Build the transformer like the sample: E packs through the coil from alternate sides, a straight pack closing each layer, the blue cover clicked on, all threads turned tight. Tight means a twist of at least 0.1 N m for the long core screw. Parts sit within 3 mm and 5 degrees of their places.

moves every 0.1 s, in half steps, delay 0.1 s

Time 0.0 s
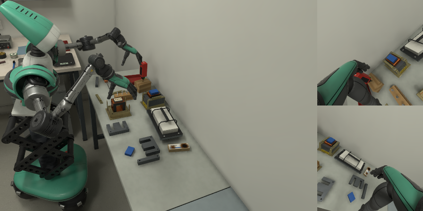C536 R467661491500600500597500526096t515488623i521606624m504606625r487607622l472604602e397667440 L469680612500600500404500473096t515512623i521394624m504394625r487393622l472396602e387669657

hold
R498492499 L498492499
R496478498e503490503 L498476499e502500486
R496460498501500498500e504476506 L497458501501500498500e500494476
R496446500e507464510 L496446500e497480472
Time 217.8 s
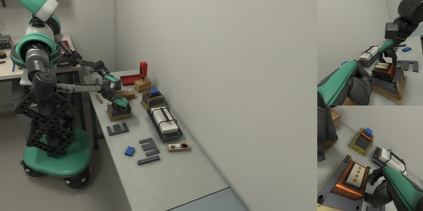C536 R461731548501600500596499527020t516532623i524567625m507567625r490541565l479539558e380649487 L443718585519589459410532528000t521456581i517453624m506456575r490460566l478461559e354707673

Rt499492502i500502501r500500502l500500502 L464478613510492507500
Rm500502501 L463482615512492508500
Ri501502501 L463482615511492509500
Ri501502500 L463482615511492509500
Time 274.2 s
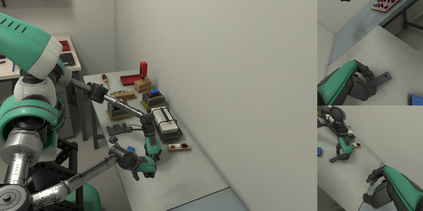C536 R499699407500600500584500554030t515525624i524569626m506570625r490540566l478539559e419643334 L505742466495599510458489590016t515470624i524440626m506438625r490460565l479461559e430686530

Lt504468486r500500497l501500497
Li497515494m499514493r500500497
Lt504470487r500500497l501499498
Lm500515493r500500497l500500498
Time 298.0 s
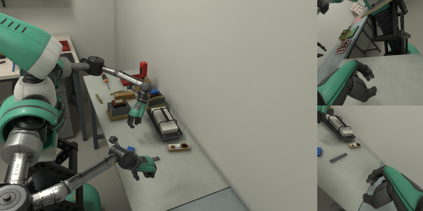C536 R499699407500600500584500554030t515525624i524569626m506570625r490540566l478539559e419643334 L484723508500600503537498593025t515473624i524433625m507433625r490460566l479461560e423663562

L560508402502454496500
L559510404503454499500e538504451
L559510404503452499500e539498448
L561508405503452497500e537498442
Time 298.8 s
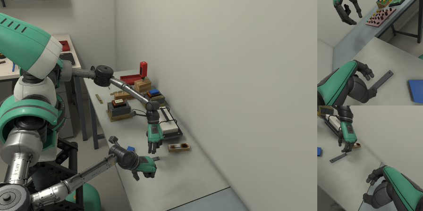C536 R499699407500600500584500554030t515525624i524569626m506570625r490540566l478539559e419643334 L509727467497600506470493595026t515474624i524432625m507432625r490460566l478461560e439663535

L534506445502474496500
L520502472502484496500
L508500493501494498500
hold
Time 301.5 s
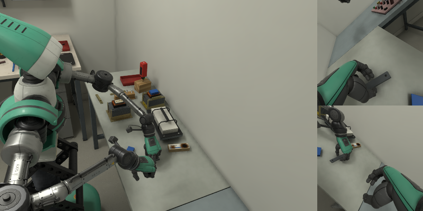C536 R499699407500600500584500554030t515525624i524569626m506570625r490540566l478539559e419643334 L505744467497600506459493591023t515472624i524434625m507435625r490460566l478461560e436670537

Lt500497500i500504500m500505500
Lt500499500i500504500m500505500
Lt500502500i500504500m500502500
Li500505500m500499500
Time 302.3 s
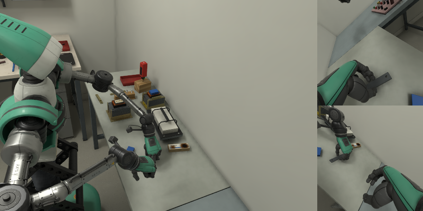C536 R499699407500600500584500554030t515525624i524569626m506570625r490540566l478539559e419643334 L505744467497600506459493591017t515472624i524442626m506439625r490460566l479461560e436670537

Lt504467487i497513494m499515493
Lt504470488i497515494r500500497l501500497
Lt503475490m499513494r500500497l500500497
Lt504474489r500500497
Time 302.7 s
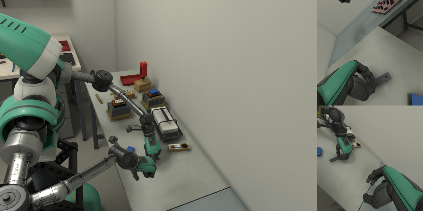C536 R499699407500600500584500554030t515525624i524569626m506570625r490540566l478539559e419643334 L505744467497600506459493591007t515465623i522444624m506443624r490460562l479461556e436670537

Lr500500497l500500498
Li499512495r500500497l500499498
hold
hold
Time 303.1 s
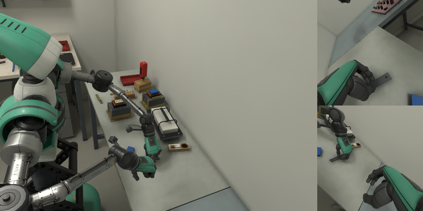C536 R499699407500600500584500554030t515525624i524569626m506570625r490540566l478539559e419643334 L505744467497600506459493591006t515465623i523444624m505443624r490460558l479459552e436670537

Lr499499498l500499498
L499506502
L499496502
L498482504500498500500t503473488r500498499l500499499
L493458515500490500500
L486440526502480501500
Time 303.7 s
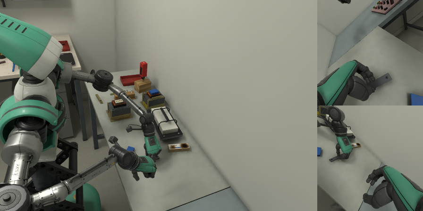C536 R499699407500600500584500554030t515525624i524569626m506570625r490540566l478539559e419643334 L505741467497600507457493590006t514466623i523445624m505443624r490458556l478458551e436668540

L476448548505462504500e484450563
L466462566506448507500e475450570
L462470573506444507500e466456568
L462472573506442507500
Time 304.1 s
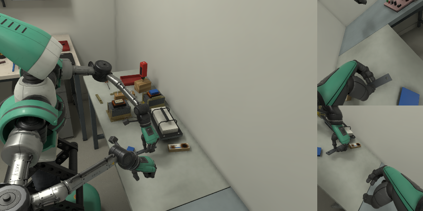C536 R499699407500600500584500554030t515525624i524569626m506570625r490540566l478539559e419643334 L499732479492599508433489573006t514466623i523445624m505443624r490458556l478458551e430658554

L463474576506442507500
L463474576506442507500
L463472576503442508500
L461472575502442510500
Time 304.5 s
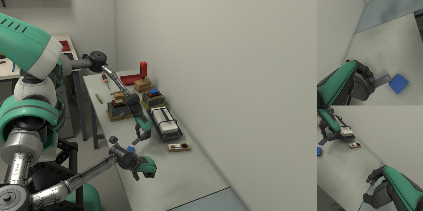C536 R499699407500600500584500554030t515525624i524569626m506570625r490540566l478539559e419643334 L491726495485599506409483539006t514466623i523445624m505443624r490458556l478458551e421653566

L463472576502442510500e459478536
L463472576502442510500
L461472575500442509500
L461472576499442511500
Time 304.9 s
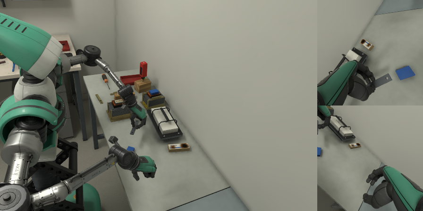C536 R499699407500600500584500554030t515525624i524569626m506570625r490540566l478539559e419643334 L483720510478597498403478498006t514466623i523445624m505443624r490458556l478458551e411650574

L462474577499442511500
L462474577499442511500
L461472576498442510500e452484522
L460472578496442509500e449484521
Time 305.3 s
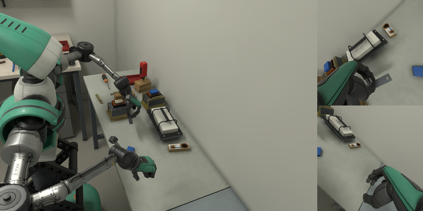C536 R499699407500600500584500554030t515525624i524569626m506570625r490540566l478539559e419643334 L474715526475596487414472458006t514466623i523445624m505443624r490458556l478458551e400647580

L460476578496442509500e444486521
L460480578494442508500
L458490577494442508500
L458494577495442506500
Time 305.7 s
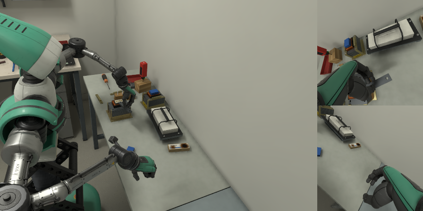C536 R499699407500600500584500554030t515525624i524569626m506570625r490540566l478539559e419643334 L465710544480594471445465424006t514466623i523445624m505443624r490458556l478458551e387645584

L458496577493442506500
L459498576491442505500
L459500576492444503500
L457500575492444503500
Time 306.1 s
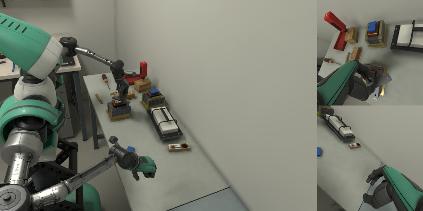C536 R499699407500600500584500554030t515525624i524569626m506570625r490540566l478539559e419643334 L458710558491591461477459411006t514466623i523445624m505443624r490458556l478458551e375646585

L457498575493442501500
L457502575493444501500
L459520571493446501500
L461536566494448499500
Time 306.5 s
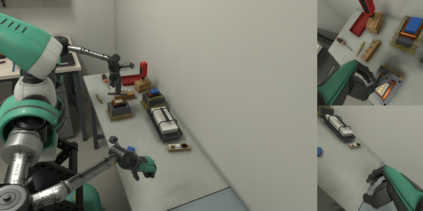C536 R499699407500600500584500554030t515525624i524569626m506570625r490540566l478539559e419643334 L449710574508589455516454412006t514466623i523445624m505443624r490458556l478458551e363646585

L470546550496460498500
L481546533498476499500
L491530516498488499500
L498510504500496500500
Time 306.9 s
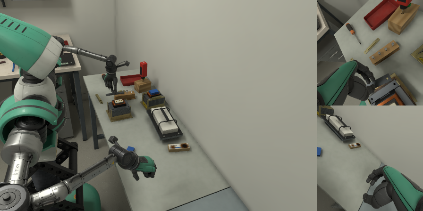C536 R499699407500600500584500554030t515525624i524569626m506570625r490540566l478539559e419643334 L444720584520587456537452421006t514466623i523445624m505443624r490457556l478458551e360646584

hold
hold
hold
hold
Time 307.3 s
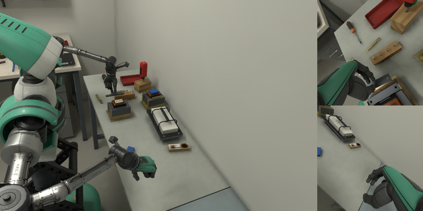C536 R499699407500600500584500554030t515525624i524569626m506570625r490540566l478539559e419643334 L444720584520588456537452421006t514466623i523445624m505443624r490457556l478458551e360646585

L500496500
hold
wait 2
L505502485496494505500
L512504470491488509500
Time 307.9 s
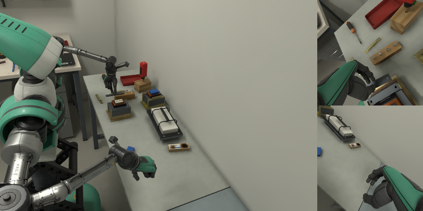C536 R499699407500600500584500554030t515525624i524569626m506570625r490540566l478539559e419643334 L444720584520587456538452421006t514466623i523445624m505443624r490457556l478458551e361646585

L515506463489486510500
L514508465491488509500
L510512474493492506500
L508514484
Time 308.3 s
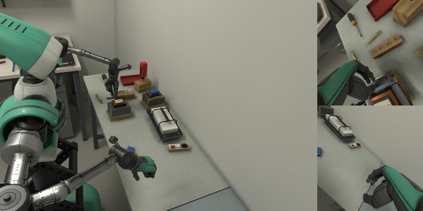C536 R499699407500600500584500554030t515525624i524569626m506570625r490540566l478539559e419643334 L447722576518586452548450428006t514466623i523445624m505443624r490457556l478458551e368648585

L507512494
L507508499
L506508501503500495500
L504508502505500489500
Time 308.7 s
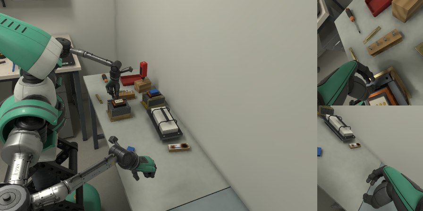C536 R499699407500600500584500554030t515525624i524569626m506570625r490540566l478539559e419643334 L449725575520585452548449429006t514466623i523445624m505443624r490457556l478458551e369648585

L497506501506498487500
L496506498506500487500
L496504498503500493500
hold
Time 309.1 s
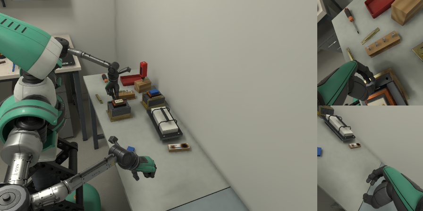C536 R499699407500600500584500554030t515525624i524569626m506570625r490540566l478539559e419643334 L448726575526585455544448427006t514466623i523446624m505443624r490457556l478458551e365648585

hold
L500502500t504474489
Lt503480493i498506498m500508497r500500502l500501501
Lt502493498i500497500m501499500r500501503l501502505
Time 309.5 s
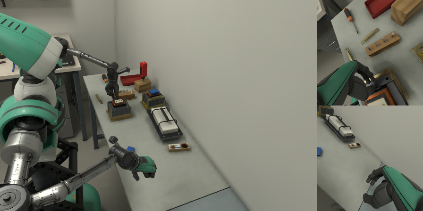C536 R499699407500600500584500554030t515525624i524569626m506570625r490540566l478539559e419643334 L448726575527585455544448427006t514466623i523446624m505444624r490458557l478459551e365648585

Lt501502501i501491502m501494502r500502508l500501506
Lt501504501i501491502m501493502r500501505l501502507
Li501493501m501494501
Li500498500m500498500r500500502
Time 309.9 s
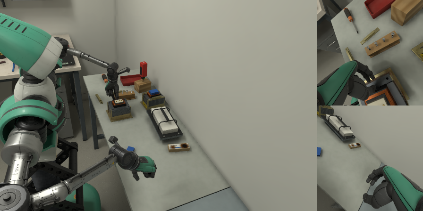C536 R499699407500600500584500554030t515525624i524569626m506570625r490540566l478539559e419643334 L448727575527585455544448427017t515469624i524436625m506436625r490459563l479461559e365648585

hold
Lr500500502
Lr500500502
hold
Lt500502500
L499498502
L498498504
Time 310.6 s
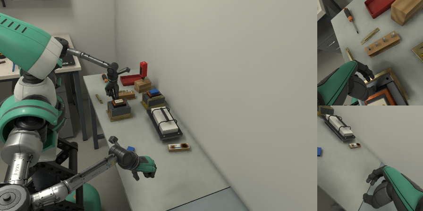C536 R499699407500600500584500554030t515525624i524569626m506570625r490540566l478539559e419643334 L448726575527585455544448427017t515469624i524437625m506436625r490459566l479461559e365648585

hold
L499500502t501500500
Lt500499500
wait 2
L502496501498510499500t500496500i500505500m500505500
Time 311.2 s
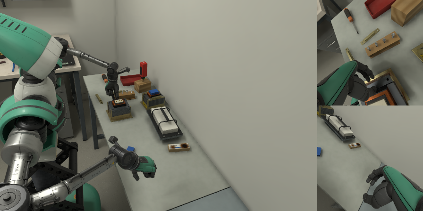C536 R499699407500600500584500554030t515525624i524569626m506570625r490540566l478539559e419643334 L448726575527585455544448427018t515470624i524437625m506436625r490459566l479461559e365648585

L504492502495520497500
L504494500496518498500t500496500i500505500m500505500
L503498497498508499500t500496500i500504500m500504500
L503500495t500499500i500501500m500501500
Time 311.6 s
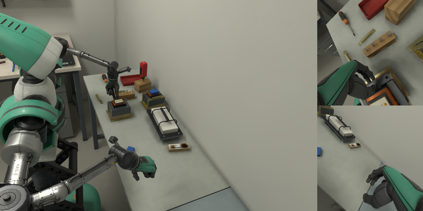C536 R499699407500600500584500554030t515525624i524569626m506570625r490540566l478539559e419643334 L449725575522584450536446424009t515466624i524442626m506442625r490459566l479461559e365648585

L503500495t501491497i499505498m500505498r500500498l500499499
Lt501492497m500504498r500500497l500500498
L501500498t500495499r500500497l500500497
Li500502500m500502499r500500497l500500497
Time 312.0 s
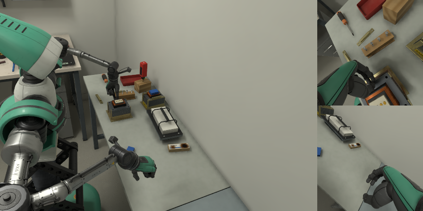C536 R499699407500600500584500554030t515525624i524569626m506570625r490540566l478539559e419643334 L449726575522584450536445424000t516458622i523446624m506445624r490459564l479461558e365648585

hold
Ll500499499
Lt500505502i500498501m500498501r500500504l501500504
L500496500t500508502i500494501m500495502
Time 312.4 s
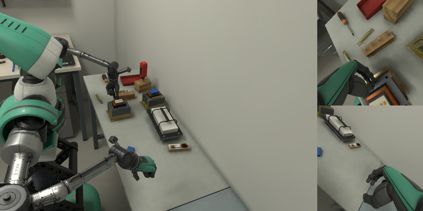C536 R499699407500600500584500554030t515525624i524569626m506570625r490540566l478539559e419643334 L449726575522584450536445424000t515459623i523446625m506445624r490460563l479460556e365648585

L495480511t500513501i501487500m500488501r500501503l501501503
L490460522500502500500t500515500i500483499m500485500r500500501l500500501
L493440510502516501500t500517500i500483500m500484500
L503430488504532500500t500518500i500484500m500484500
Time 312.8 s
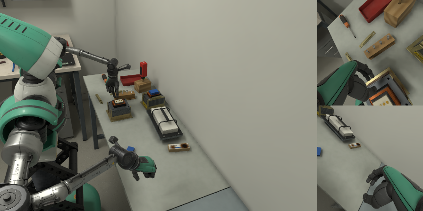C536 R499699407500600500584500554030t515525624i524569626m506570625r490540566l478539559e419643334 L448718577520584449532446423033t515476624i524428625m506429625r490460566l479461560e362646585

L516442465508548502500t500517500i500486500m500485500
L524464447510560502500i500491500
L528482440510564502500e537496506
L526494439509564500500e539494502
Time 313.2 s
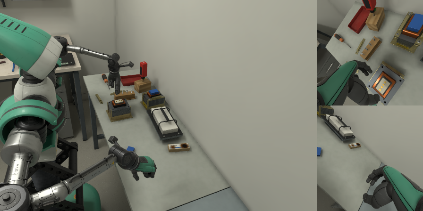C536 R499699407500600500584500554030t515525624i524569626m506570625r490540566l478539559e419643334 L452709566496588452494452412063t515493624i524414625m506414625r490460566l479461560e368646585

L524498438510564498500e537496501
L522500438510564498500
L524500438508564497500
L525500437507564494500
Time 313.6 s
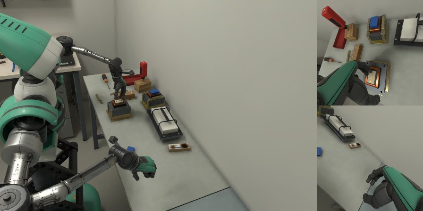C536 R499699407500600500584500554030t515525624i524569626m506570625r490540566l478539559e419643334 L455709554479591463457458420064t515493624i524414625m506414625r490460566l479461560e376645585

L524502438508564493500
L522504438506564492500
L522508438504564491500
L520510437504564491500e534500493
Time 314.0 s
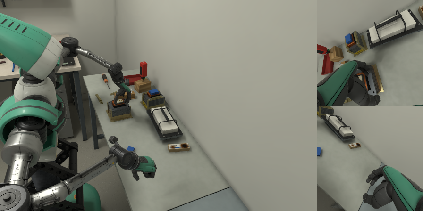C536 R499699407500600500584500554030t515525624i524569626m506570625r490540566l478539559e419643334 L460710542470593480422464448064t515493624i524414625m506414625r490460566l479461560e383646585

L520512437502564490500e528498495
L520512437502564490500
L519514438500564491500
L519514438500564491500
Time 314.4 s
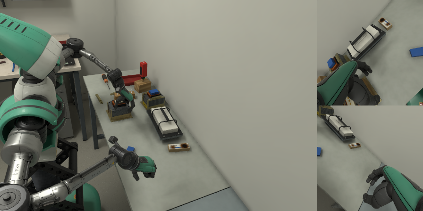C536 R499699407500600500584500554030t515525624i524569626m506570625r490540566l478539559e419643334 L464713529471596497405470490064t515493624i524414625m506414625r490460566l479461560e390647583

L519514438498562490500
L519512438496562489500
L519512440496564489500e531502490
L519514440496564489500
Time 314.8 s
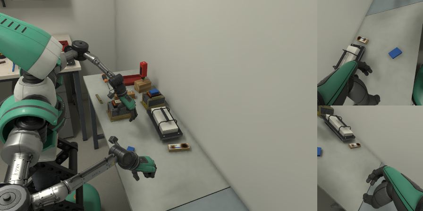C536 R499699407500600500584500554030t515525624i524569626m506570625r490540566l478539559e419643334 L469716516478597507409477536064t515493624i524414625m506414625r490460566l479461560e398649581

L519514440493564490500
L517514439493564492500
L518512442493564492500
L518512442493564492500
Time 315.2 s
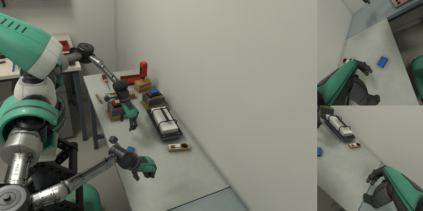C536 R499699407500600500584500554030t515525624i524569626m506570625r490540566l478539559e419643334 L473719503489599511435484574064t515493624i524414625m506414625r490460566l479461560e406651576

L519512440492564494500
L520514441491566496500
L520514443490566498500e553524456
L520514443490564498500e554524450
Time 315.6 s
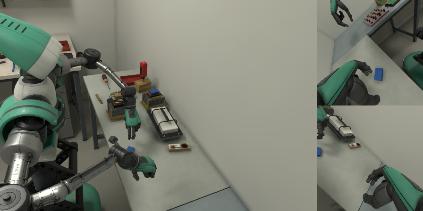C536 R499699407500600500584500554030t515525624i524569626m506570625r490540566l478539559e419643334 L477723490496600508477491597064t515493624i524414625m506414625r490460566l479461560e418656568

L520512443488564497500e555528442
L519512445488564497500
L516510455490552498500
L511508467495538497500
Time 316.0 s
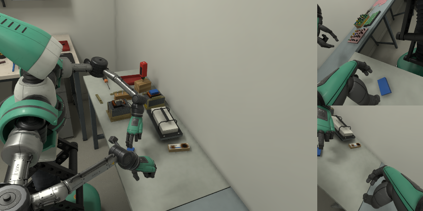C536 R499699407500600500584500554030t515525624i524569626m506570625r490540566l478539559e419643334 L481725478499600501520499598064t515493624i524414625m506414625r490460566l479461560e428662555

L506504483498520499500
L501500494
hold
hold
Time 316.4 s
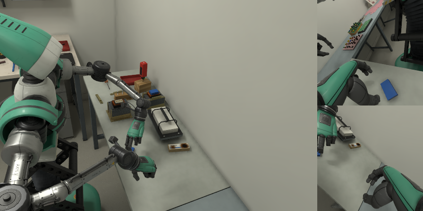C536 R499699407500600500584500554030t515525624i524569626m506570625r490540566l478539559e419643334 L482726476500600500529500596064t515493624i524414625m506414625r490460566l479461560e431663552

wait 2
L499500502
L501500503
hold
L500500500
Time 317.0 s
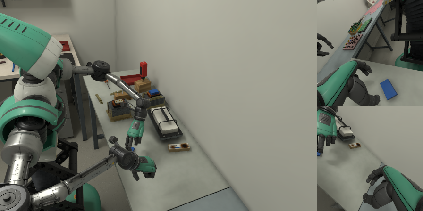C536 R499699407500600500584500554030t515525624i524569626m506570625r490540566l478539559e419643334 L482726476500600500529500596064t515493624i524414625m506414625r490460566l479461560e430663552

hold
hold
L495514506
L490530513
L484548521500498500500
